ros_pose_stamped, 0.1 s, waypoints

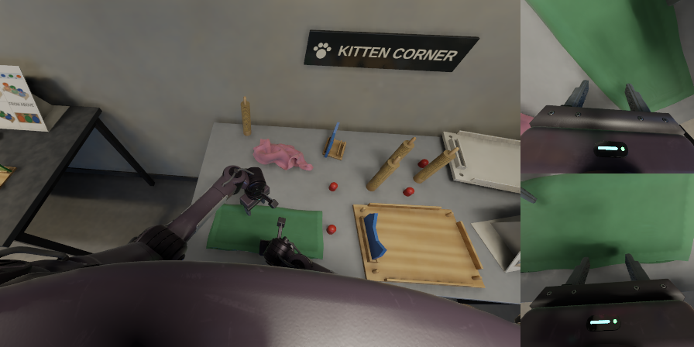R 310 -32 63, 30 0 -95, 1 -100 0, 66. L 456 58 70, -4 -1 -100, -75 66 2, 68. Base. Camera 123 6 879, 52 5 -85, 10 -100 0
right_pose: {position: {x: 0.3096, y: -0.0320, z: 0.0634}, orientation: {x: 0.988, y: 0.003, z: 0.154, w: 0.001}}
right_gripper: {position: 0.0660}
left_pose: {position: {x: 0.4565, y: 0.0575, z: 0.0697}, orientation: {x: 0.415, y: -0.910, z: -0.002, w: 0.020}}
left_gripper: {position: 0.0682}
base: {forward: 0.0000, left: 0.0000, turn_left: 0.000}

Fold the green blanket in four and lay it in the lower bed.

right_pose: {position: {x: 0.3081, y: -0.0161, z: 0.0614}, orientation: {x: 0.985, y: 0.002, z: 0.172, w: 0.000}}
right_gripper: {position: 0.0620}
left_pose: {position: {x: 0.4584, y: 0.0376, z: 0.0697}, orientation: {x: 0.270, y: -0.962, z: -0.005, w: 0.029}}
left_gripper: {position: 0.0642}
base: {forward: 0.0010, left: -0.0005, turn_left: 0.000}
